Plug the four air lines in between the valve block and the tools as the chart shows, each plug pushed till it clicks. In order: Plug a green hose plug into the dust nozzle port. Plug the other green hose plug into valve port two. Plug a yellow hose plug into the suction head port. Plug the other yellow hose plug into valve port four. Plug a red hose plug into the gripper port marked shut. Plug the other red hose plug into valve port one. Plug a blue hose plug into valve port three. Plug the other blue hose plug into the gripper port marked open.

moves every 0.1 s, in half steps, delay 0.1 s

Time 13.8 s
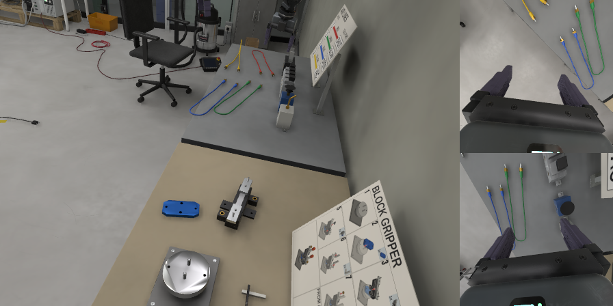C538 R564608591497599512595507469094e591499525 L479602661512599505537500407094e403514638

hold
R516488515507502493500
R538470539522504482500
R556450559532504471500
R565432569539504464500
R568418571541506463500
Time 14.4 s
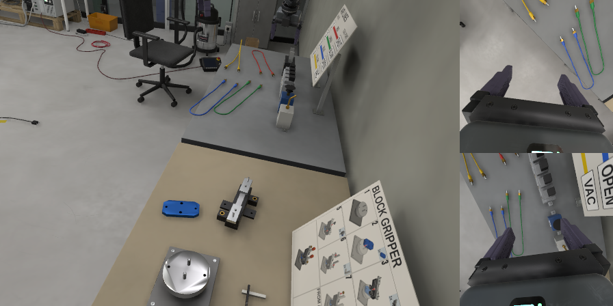C538 R573600601513595530594497467094e590492525 L479602661512599505537500407094e403514638

R565410565541506463500
R555414553537504466500
R542428538529504475500
R524454523519504485500
R508482510
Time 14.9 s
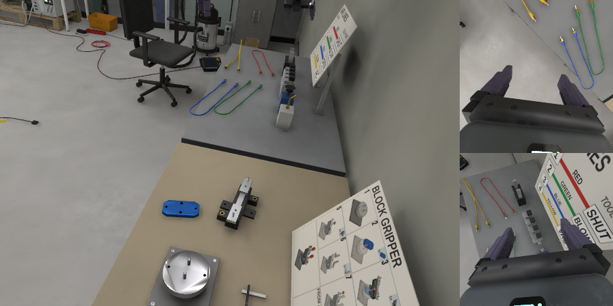C538 R588579615540572556589482459094e586480521 L479602661512599505537500407094e403514638

R502498502502500498500
hold
hold
B500500498
B501500494
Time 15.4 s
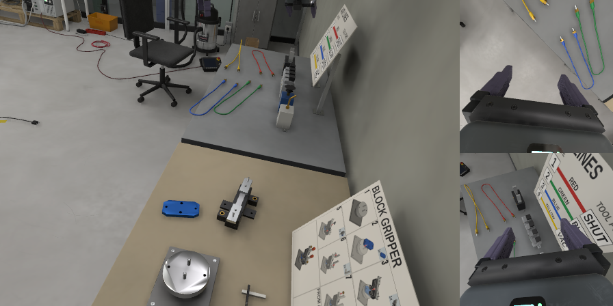C538 R589578616542570557589482458094e586479521 L479602661512599505537500407094e403514638

B501500488
B501500482
B502501476
B503501471
B503501465
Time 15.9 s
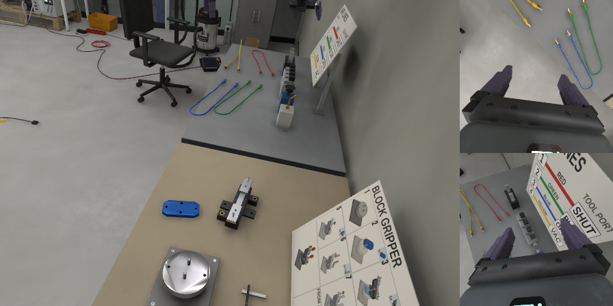C538 R594578607545570555586482452094e585479514 L487602659512599504530500405094e409514640

R500500500 B504501459
B504501454
B505501450
B505501445
B505501440
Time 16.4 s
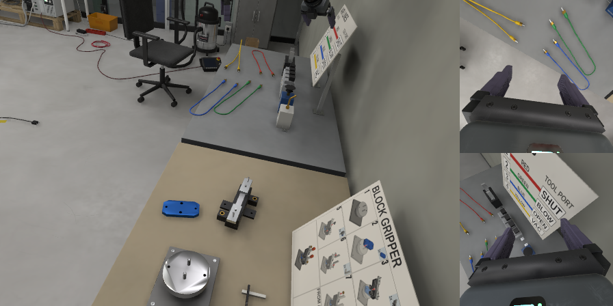C538 R604578582554570546576482438094e579480493 L508602652513599502514500401094e426514647

B506501436
B506501433
B506501429
B507501426
B507501424
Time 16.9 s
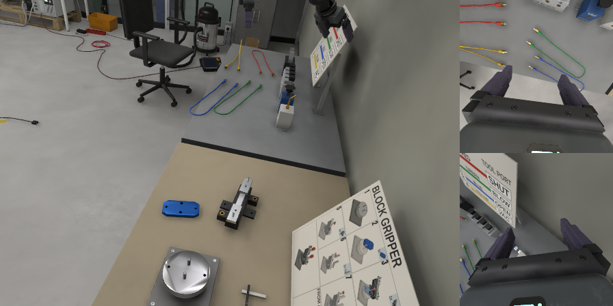C538 R611578548563570532560482422094e565480464 L534602637513599499491500400094e455514651

B507501422
B507502419
B508502418
B508501417
B507501417
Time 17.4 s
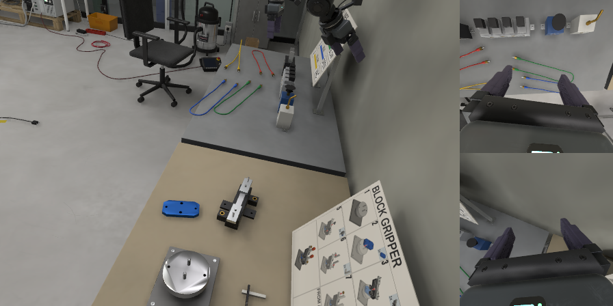C538 R606578496570570510531482407094e539479435 L563602606512599495458500409094e491514647

B507501416
B508502416
B508502417
B507501418
B507501420
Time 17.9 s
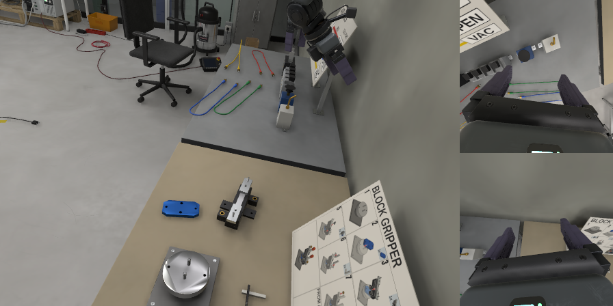C538 R589578455570570489503482402094e502479414 L580602573510599492433500425094e525514630

B507501422
B507501425
B507501427
B506502430
B506502434
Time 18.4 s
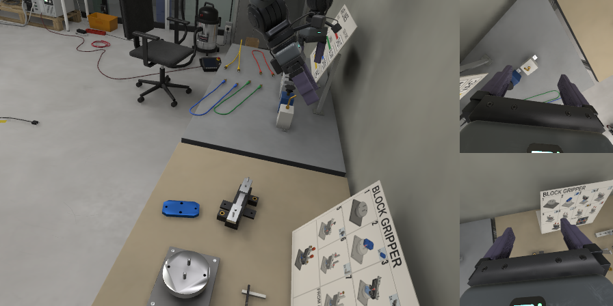C538 R556578416563570467471482406094e465479406 L585602531506599489413500451094e550514606

B506501438
B505501442
B505501446
B505501451
B504501455
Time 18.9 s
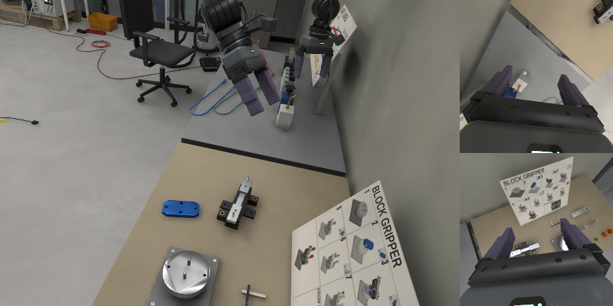C538 R529578399554570455452482414094e434479408 L581602505504599488405500470094e564514582

B503500460
B503500466
B503501472
B502501478
B501500484
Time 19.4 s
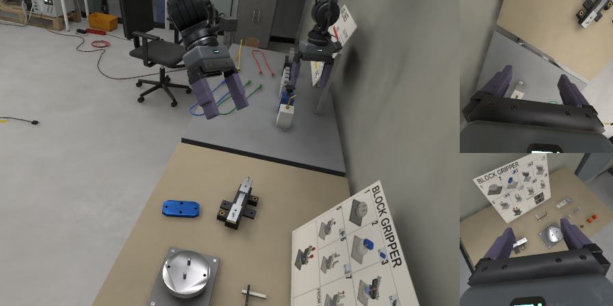C538 R507578389547570447439482423094e416480413 L575602486502599487401500485094e569514566

B501500490
B501500495
hold
hold
L484514507489490502460
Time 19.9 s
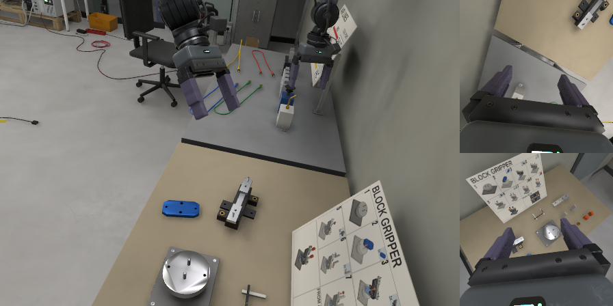C538 R503578388545570445437482424094e412480415 L574602483502599487401500488094e571514562

L467528514481478503460
L454536528475466504460
L451536536473460505500
L455538549475456506500
L461536556477452504460
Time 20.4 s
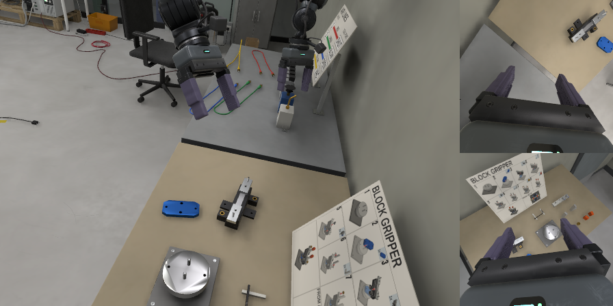C538 R503578388545570445437482424094e412480414 L564610490505595469408492461077e575524579

L468536565481452503472
L472540576483452503500
L478542585487450502500
L485544593492448501500
L490546598494450501500
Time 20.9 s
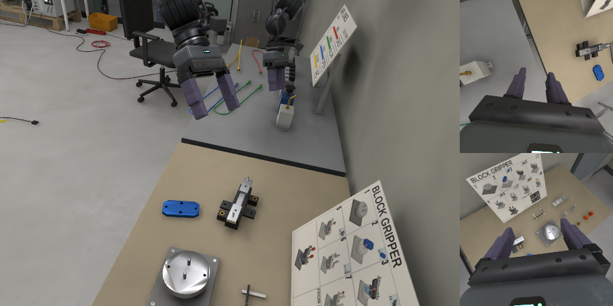C538 R503578388545571445437482424094e412480415 L556620511521589460436482425042e574538603

L494548602496452499500
L497548607498452498500e477520573
L499546608500454498500
L501544608502456498500
L501544608504458499500
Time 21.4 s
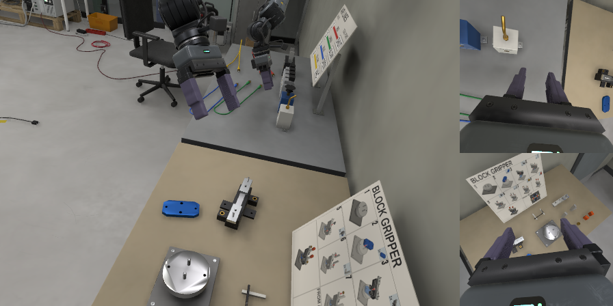C538 R503578388545570445437482424094e412480415 L555633540538588472477480405042e568545624

L502544610505460497500
L502542610505460495500
L502538612507460495500
L500536612509462497500
L500534614511462496500
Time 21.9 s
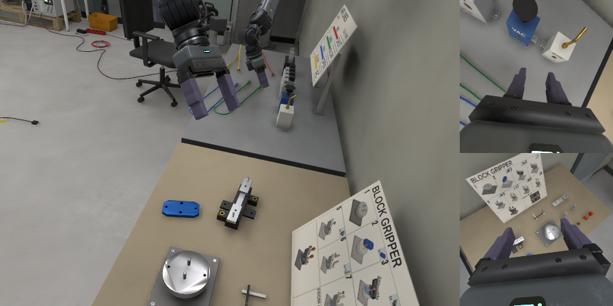C538 R503578388545570445437482424094e412480414 L556645571548588494514485402042e561544639

L499534616511462496500
L499534616511464494500
L501532616511464494500
L500532614513464494500
L500532614513466494500
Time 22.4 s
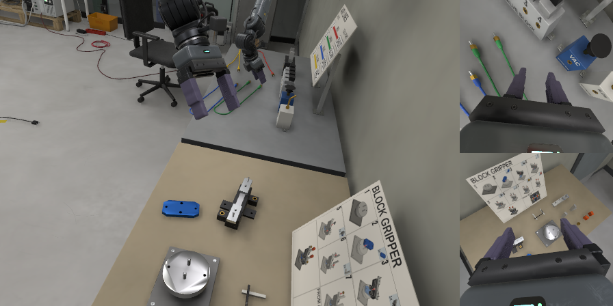C538 R503578388545570445437482424094e412480414 L556654603549585521548494412042e553544650

L500536612513468494500
L506536603513472494500
L507538574511480496500
L510536545505488497500
L507522520
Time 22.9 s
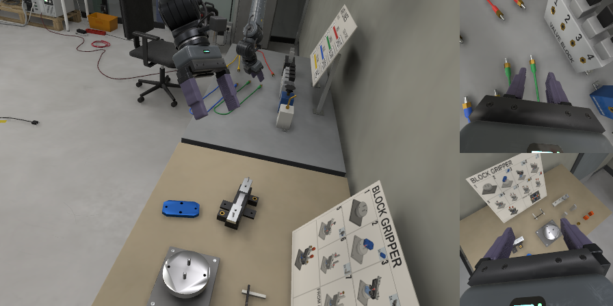C538 R503578388545570445437482424094e412480414 L557664629545579542568500427042e544547657

hold
hold
hold
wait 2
L518520515502498500500
L531540528502496500500
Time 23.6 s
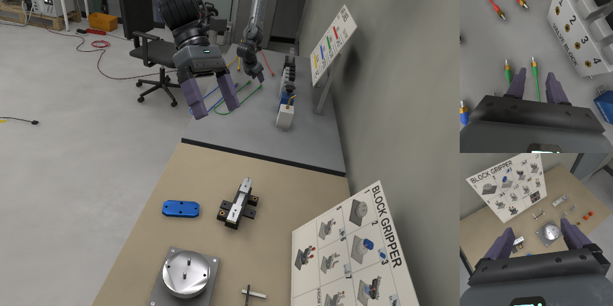C538 R503578388545570445437482424094e412480414 L557666630545579542569499427042e544548657

L526544523500496500500e506520481
L512540512500496500500e506520479
L505532505
L500524500
L500514500
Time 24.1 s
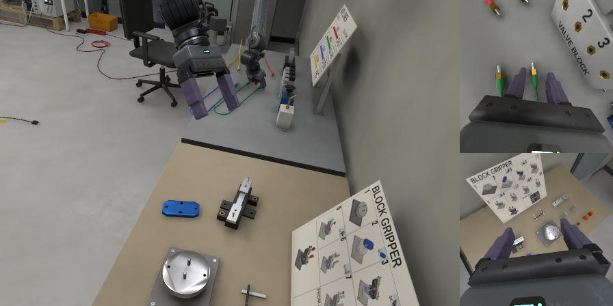C538 R503578388545570445437482424094e412480414 L563677635544578544571500430042e545554652

hold
hold
L500498502500500500460
L500498500500500500460
L500500500500500500460
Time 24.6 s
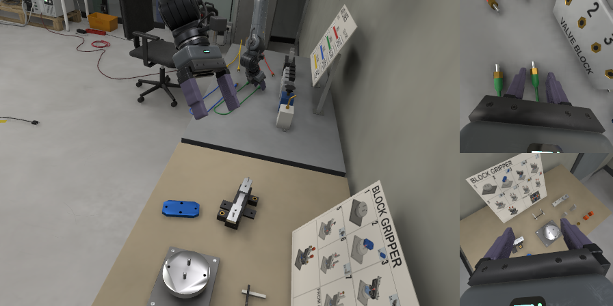C538 R503578388545570445437482424094e412480414 L563678635544578544571500430042e544555651

hold
L500500500500500500462
hold
hold
hold
hold
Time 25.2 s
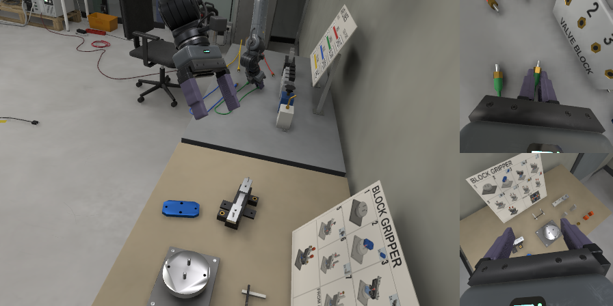C538 R503578388545570445437482424094e412480414 L563678635544578544571500430013e544555651

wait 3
L498470489
L494440475500504502500
L494432444500512500500
L491438413500522500500
L492454389500534500500
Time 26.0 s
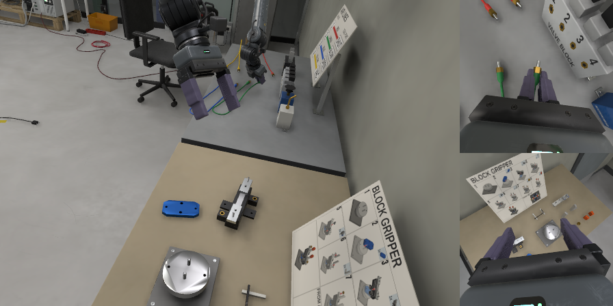C538 R503578388545570445437482424094e412480414 L562668629545579542568500427013e545550655

L494468379500542500500
L496480375500546500500
L495488373500550500500
L493494373500552500500
L493500373500550500500
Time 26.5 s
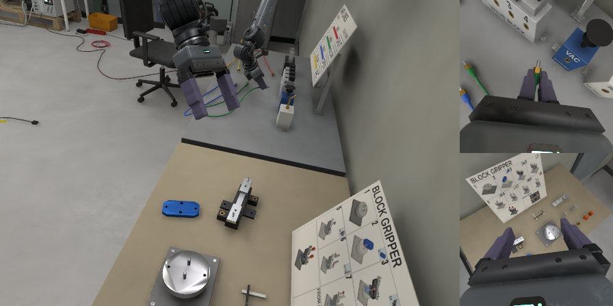C538 R503578388545570445437482424094e412480414 L560659593559579518529500404013e558551638

L492504375500548502500
L494508377500546502500
L505518383500538500500
L517530395500530500500
L529534428500516502500e500506433
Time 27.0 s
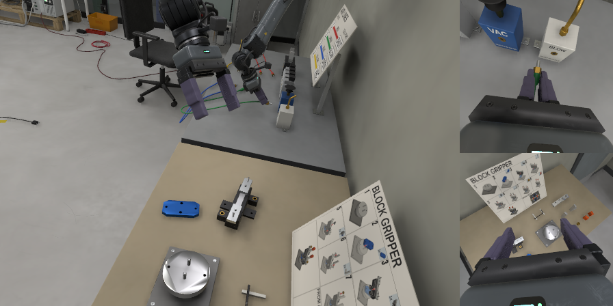C538 R503578388545570445437482424094e412480414 L560663559561579493488501401013e567552609

L535532464500506502500e497504459
L523520486
hold
hold
hold
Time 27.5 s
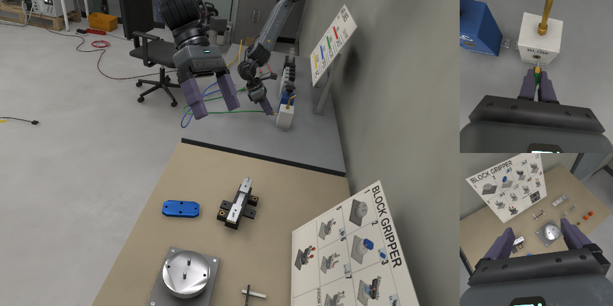C538 R503578388545570445437482424094e412480414 L565668551560579490483501401013e567553599

hold
hold
hold
hold
hold
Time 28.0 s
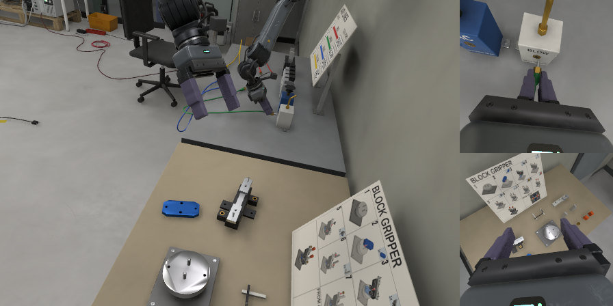C538 R503578388545570445437482424094e412480414 L565668551560579490483500401013e567553599

hold
hold
hold
hold
hold
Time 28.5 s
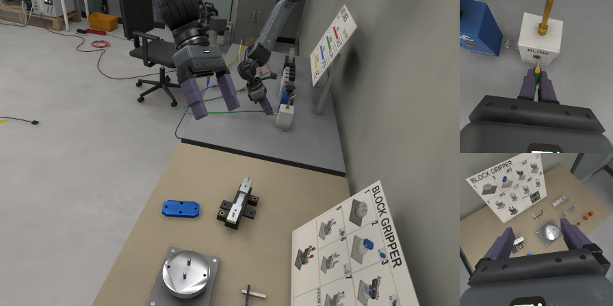C538 R503578388545570445437482424094e412480414 L565668551560579490483500401013e567553599

hold
hold
hold
hold
hold
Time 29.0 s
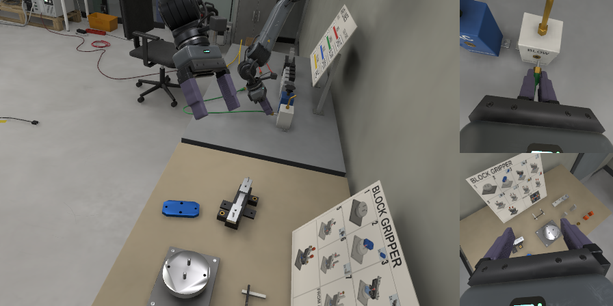C538 R503578388545570445437482424094e412480414 L565668551560579490483500401013e567553599

hold
hold
hold
hold
hold
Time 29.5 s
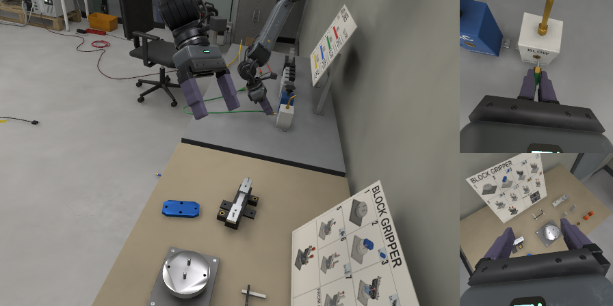C538 R503578388545570445437482424094e412480414 L565668551560579490483500401013e567553599

L503498505
L507498507
L507498505
L508498501
L511500498500500498500
L514500499
